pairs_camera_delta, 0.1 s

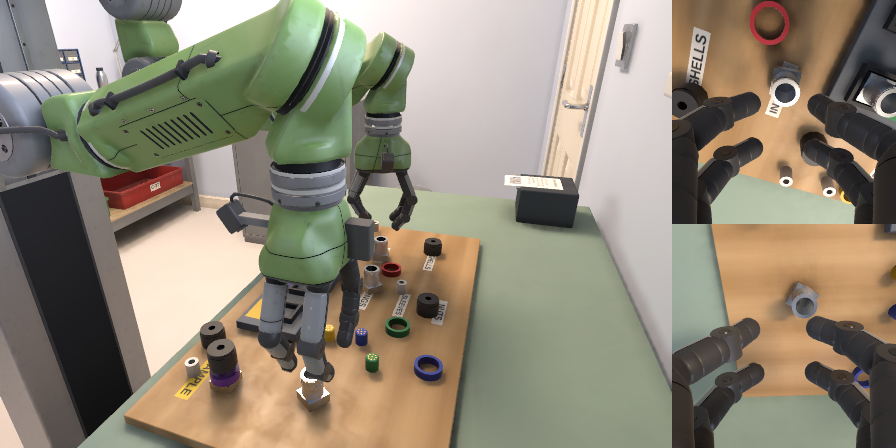R -18 115 400, 3 92 40, 37 -38 85, 31, tips 18 -24 147, 18 23 147, -18 23 147, -18 -23 147. L 79 -10 741, 3 92 40, -100 1 4, 31, tips 18 23 147, 18 -24 147, -18 -23 147, -18 23 147. Base. Camera 374, -2 -91 -40

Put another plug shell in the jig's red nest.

R: position x=+0 y=+0 z=+0 rotation rx=+0.0 ry=+0.0 rz=+0.1 grip=-1 thumb thumb_x=+0 thumb_y=+0 thumb_z=+0 index index_x=+0 index_y=+0 index_z=+0 middle middle_x=+0 middle_y=+0 middle_z=+0 ring ring_x=+0 ring_y=+0 ring_z=+0 | L: position x=+0 y=+3 z=+1 rotation rx=+0.0 ry=+0.0 rz=+0.0 grip=-1 thumb thumb_x=+0 thumb_y=+0 thumb_z=+0 index index_x=+0 index_y=+0 index_z=+0 middle middle_x=+0 middle_y=+0 middle_z=+0 ring ring_x=+0 ring_y=+0 ring_z=+0 | base forward=+0 left=+0 turn_left=+0.0
